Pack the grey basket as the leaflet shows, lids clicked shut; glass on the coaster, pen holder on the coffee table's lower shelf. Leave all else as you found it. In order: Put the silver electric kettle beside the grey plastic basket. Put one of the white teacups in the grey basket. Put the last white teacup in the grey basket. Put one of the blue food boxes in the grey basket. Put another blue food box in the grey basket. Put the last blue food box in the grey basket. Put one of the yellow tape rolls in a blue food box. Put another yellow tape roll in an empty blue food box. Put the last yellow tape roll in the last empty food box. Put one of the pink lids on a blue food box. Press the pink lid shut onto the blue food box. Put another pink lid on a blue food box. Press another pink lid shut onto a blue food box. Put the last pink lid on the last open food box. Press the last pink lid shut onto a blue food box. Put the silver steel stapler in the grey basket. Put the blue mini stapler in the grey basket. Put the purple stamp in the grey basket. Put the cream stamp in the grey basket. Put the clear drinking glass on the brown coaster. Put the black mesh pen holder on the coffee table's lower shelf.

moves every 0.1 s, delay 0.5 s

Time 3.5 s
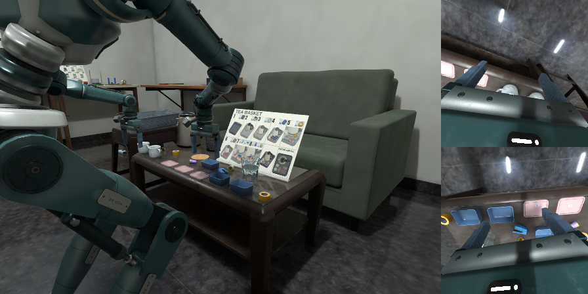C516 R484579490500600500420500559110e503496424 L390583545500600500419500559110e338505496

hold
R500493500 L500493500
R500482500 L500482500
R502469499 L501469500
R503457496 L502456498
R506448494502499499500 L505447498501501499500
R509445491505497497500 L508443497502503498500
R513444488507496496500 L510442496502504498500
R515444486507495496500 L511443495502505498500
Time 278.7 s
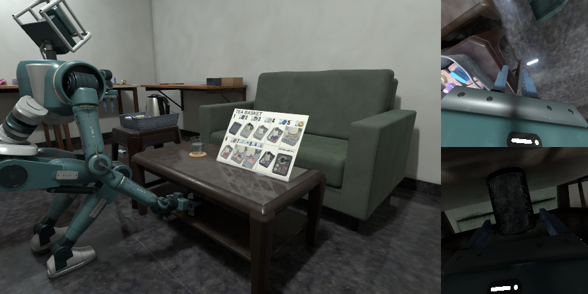C516 R461651532553529579417500556100e382582471 L331551626500600500401500487027e257505640

R485491478
R491495487
hold
R500500499
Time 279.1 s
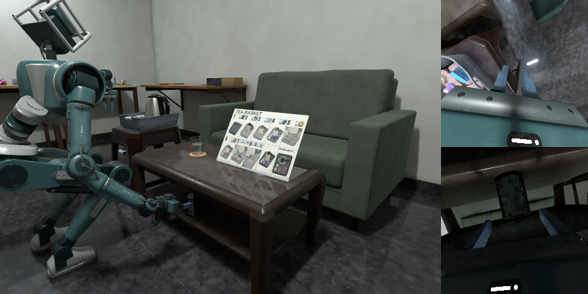C516 R452646518553529579417500556100e373579459 L331551626500600500401500487027e257505640

R500500500
hold
hold
hold
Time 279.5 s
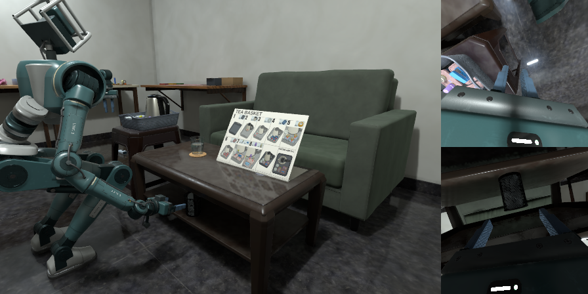C516 R447643510553529579417500556100e366575450 L331551626500600500401500487027e257505640

hold
hold
hold
hold
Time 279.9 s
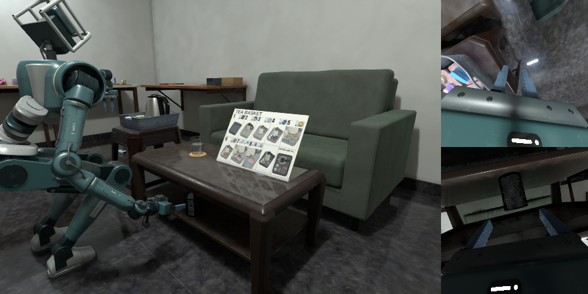C516 R447643510553529580417500556100e366575450 L331551626500600500401500487027e257505640

hold
hold
hold
hold
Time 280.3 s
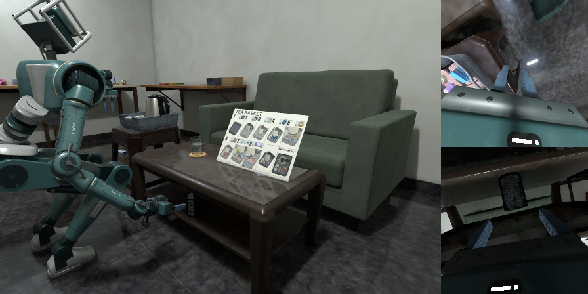C516 R447643510553529580417500556100e366575450 L331551626500600500401500487027e257505640

done
